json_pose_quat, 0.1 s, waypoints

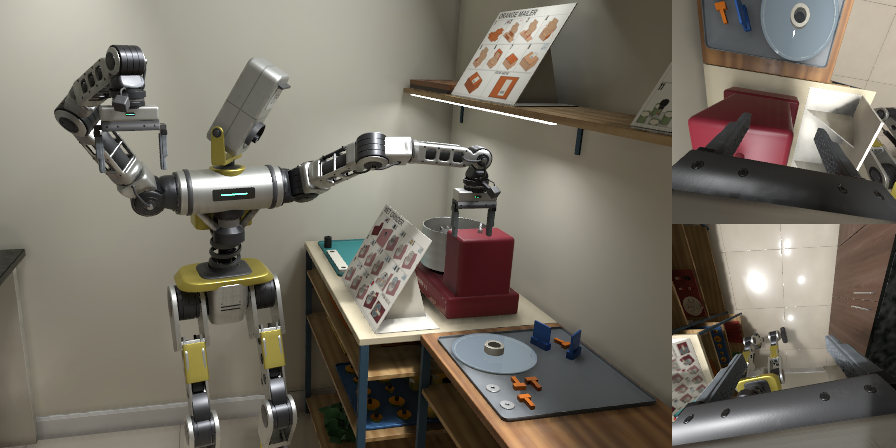R 403 -280 517, 0 0 -100, 0 -100 0, 110. L 375 605 276, 0 0 -100, -26 -97 0, 88. Base. Camera 1704 -378 749, -88 38 -27, 39 92 2
{"right": {"position": [0.403, -0.280, 0.517], "rotation": [0.000, -1.000, 0.000, 0.000], "gripper": 0.110}, "left": {"position": [0.375, 0.605, 0.276], "rotation": [0.001, -0.992, 0.129, 0.001], "gripper": 0.088}, "base": [0.000, 0.000, 0.000]}

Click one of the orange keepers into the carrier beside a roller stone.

{"right": {"position": [0.402, -0.280, 0.517]}, "left": {"position": [0.385, 0.601, 0.213], "rotation": [0.001, -0.991, 0.133, 0.001]}}
